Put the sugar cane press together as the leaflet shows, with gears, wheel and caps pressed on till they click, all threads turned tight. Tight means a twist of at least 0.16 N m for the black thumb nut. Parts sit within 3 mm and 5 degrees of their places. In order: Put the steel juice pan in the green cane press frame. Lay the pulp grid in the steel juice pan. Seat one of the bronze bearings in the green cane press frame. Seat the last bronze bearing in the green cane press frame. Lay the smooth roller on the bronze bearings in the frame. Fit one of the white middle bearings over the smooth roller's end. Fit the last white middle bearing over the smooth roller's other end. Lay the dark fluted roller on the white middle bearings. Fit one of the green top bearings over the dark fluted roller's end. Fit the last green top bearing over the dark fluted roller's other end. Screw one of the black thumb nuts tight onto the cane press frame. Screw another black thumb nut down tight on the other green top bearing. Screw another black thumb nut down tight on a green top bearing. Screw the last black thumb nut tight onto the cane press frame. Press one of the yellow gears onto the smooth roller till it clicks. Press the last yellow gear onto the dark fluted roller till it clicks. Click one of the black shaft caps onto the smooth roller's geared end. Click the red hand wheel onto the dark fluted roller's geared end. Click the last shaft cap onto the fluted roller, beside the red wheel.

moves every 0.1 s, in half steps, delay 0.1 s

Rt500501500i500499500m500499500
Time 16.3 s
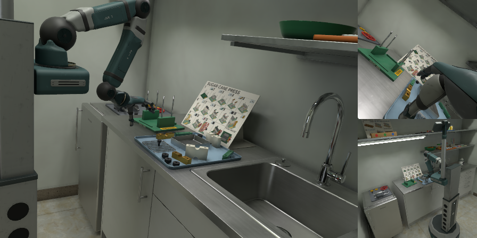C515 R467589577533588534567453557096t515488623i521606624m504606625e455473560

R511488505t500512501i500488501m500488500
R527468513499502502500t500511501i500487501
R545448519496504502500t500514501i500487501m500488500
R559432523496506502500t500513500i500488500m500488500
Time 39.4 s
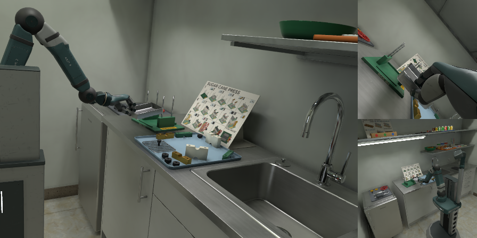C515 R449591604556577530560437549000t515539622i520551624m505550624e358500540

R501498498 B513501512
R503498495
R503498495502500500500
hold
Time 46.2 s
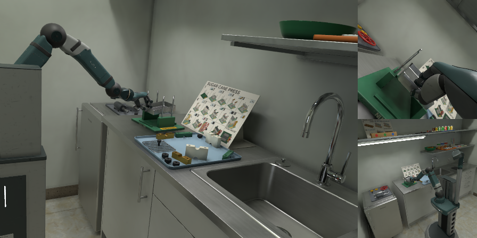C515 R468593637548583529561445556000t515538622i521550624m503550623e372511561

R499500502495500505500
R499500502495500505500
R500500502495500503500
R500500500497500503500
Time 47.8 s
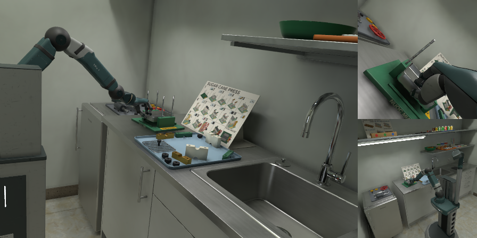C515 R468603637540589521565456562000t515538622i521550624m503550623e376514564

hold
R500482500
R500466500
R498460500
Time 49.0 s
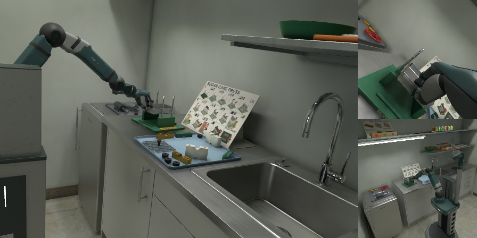C515 R468592637540589521565456562000t515538622i521550624m503550623e372510561

R500500498501500498500
R498500499505500495500
R498502499507500494500
R498502499507500494500
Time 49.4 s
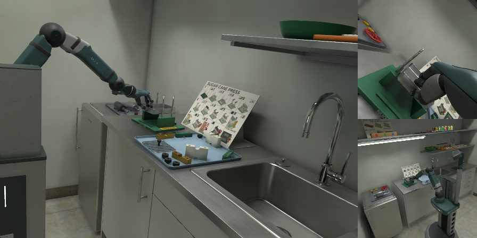C515 R468593637542588522564454561000t515538622i521550624m503550623e372510561

R500502498507500494500
R500502498507500494500
R500502498505500495500
R500502498505500495500t503528487m502484489
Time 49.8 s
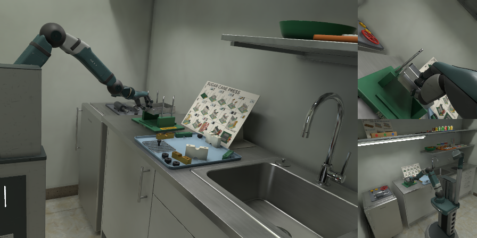C515 R468593637545585526563449559000t515538622i521550624m503550623e372510561

R500502498507500494500
R500502498507500494500
R500502498507500494500
R498504499507500494500
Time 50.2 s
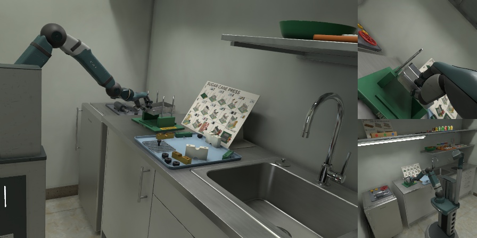C515 R468594637548583529561444556000t515538623i521550624m504550623e373511561

R498512499
R500520498501500498500
R500526498
R500526500
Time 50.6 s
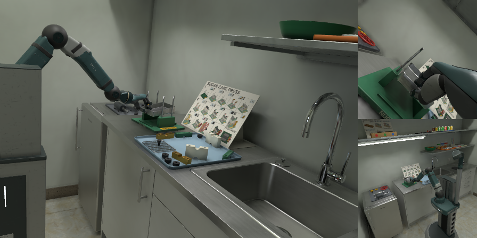C515 R468596637550581531560441555000t515538623i521550624m504550623e374512562

R500526500
R500522500
R500514498
hold
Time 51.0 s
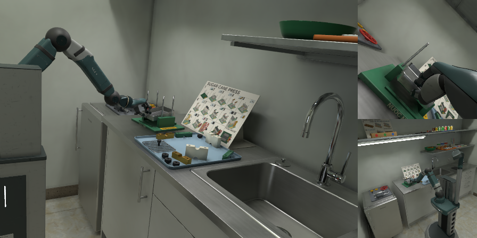C515 R468602637550581531560441555000t515538623i521550624m504550623e376514564

hold
hold
R500508502
R500516502500500502500
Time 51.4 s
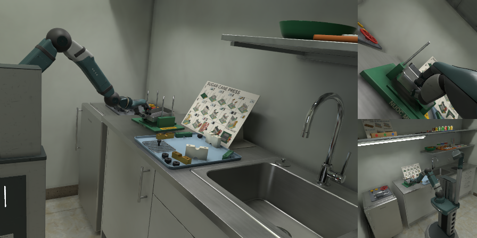C515 R468603637550581531560441555000t515538623i521550624m504550623e377514564

R500518500
R500516500500500502500
R500516498
R500514500
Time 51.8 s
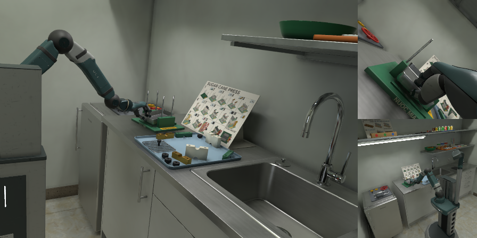C515 R468606637549581531561442555000t515538623i521550624m504550623e378516565

R500506500502500500500
R500504500
hold
hold
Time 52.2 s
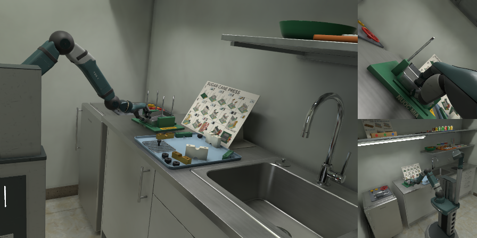C515 R468608637549581531561442554000t515538623i521550624m504550623e379517566

hold
R500500500
hold
hold
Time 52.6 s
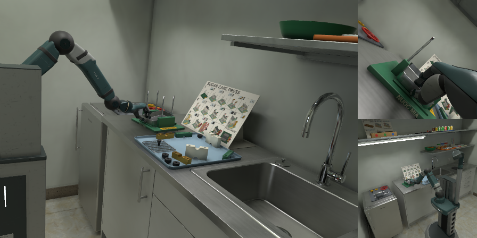C515 R468608637549581531561442554000t515538623i521550624m504550623e379517566

hold
R500498500
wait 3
R500500500500500500500t502521492i498482490m501488493
Rt501506498i499494498m500496498
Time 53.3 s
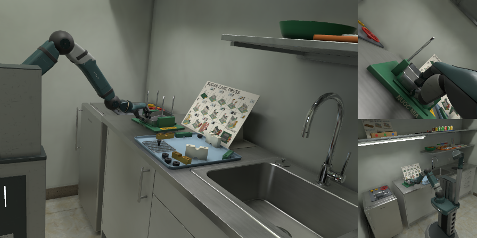C515 R468608637549582531561443554000t515538623i521550624m504550623e379517566

Rt500499500i500501500m500501500
Rt500497500i500503500m501503500
Rt500494500i500505499m500506499
Rt500488501i500512499m500513500
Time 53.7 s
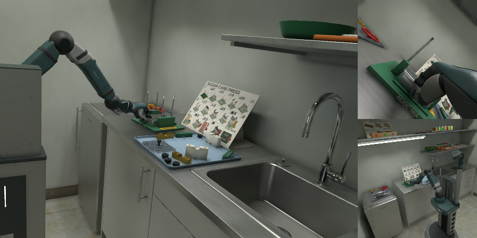C515 R468608637549582531561443554002t515536622i521554625m504554625e379517566

Rt500486502i500514500m501515500
Rt500485502i500509501m500509501
R497500497t500485503i500503501m500502501
R486484485t501485503
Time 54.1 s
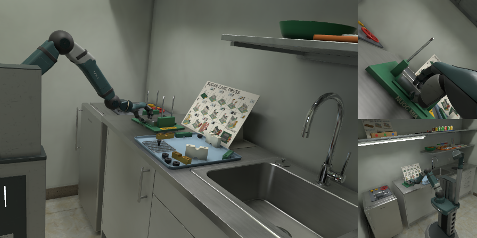C515 R468607637549581531561442554021t515531622i521567625m504567625e379517566

R479468468497502505500t501485502
R490454443496508509500t500503500
R502456421494514516500t499509500
R518464411491516521500
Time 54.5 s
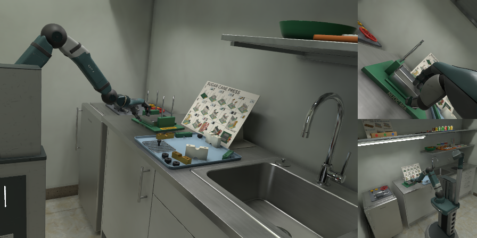C515 R465600628546584528566446553031t516520625i521566625m504566625e373511560

R534470409489520523500
R556478413489520523500
R573484423489520523500
R585490435491520523500
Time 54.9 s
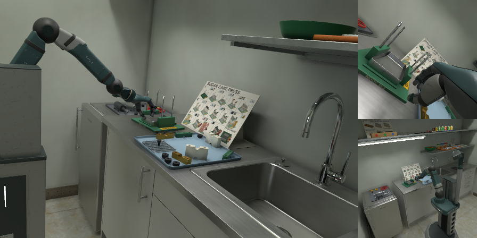C515 R474595610534593516581462546024t515527625i521566625m504566625e370506552

R587494445495518520500
R579496453496514516500
R564498461497512511500
R548498469498508509500
